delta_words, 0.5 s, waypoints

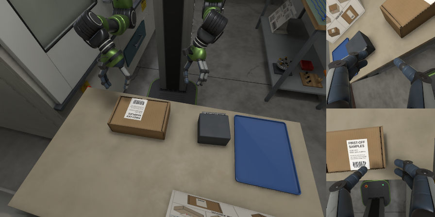R -219 505 483, -7 95 -31, -98 -1 19, 61, tips 0 -39 146, 12 38 147, -12 39 146. L 109 528 516, -12 73 -67, -62 47 63, 59, tips 0 39 146, 12 -37 147, -12 -37 146. Base. Camera 1472, -4 82 58, 100 4 0

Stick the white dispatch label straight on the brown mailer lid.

R left 83 up 27 away 93 tipnear 15 ccw 1 tipleft 2 close 1t500500500i500500500m500500500 L right 88 up 40 near 40 tipaway 3 ccw 31 tipleft 29 open 1t500501500i500500500m500500500 B500500500
